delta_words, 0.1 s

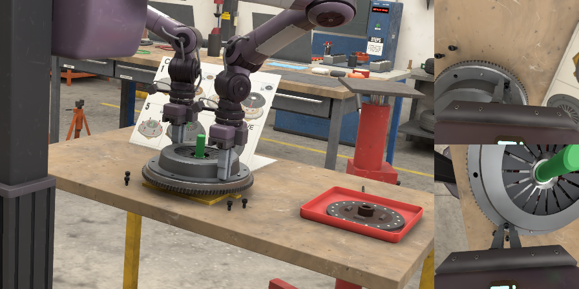R 54 423 1413, 0 100 0, 43 0 90, 11. L -68 424 1621, 0 100 0, 43 0 90, 12. Base. Camera 1296, 2 24 97, 100 -9 0

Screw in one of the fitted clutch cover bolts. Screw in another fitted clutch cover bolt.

R left 1 down 1 near 1 cw 23 close 11 L right 2 away 1 cw 23 close 12 B500500500
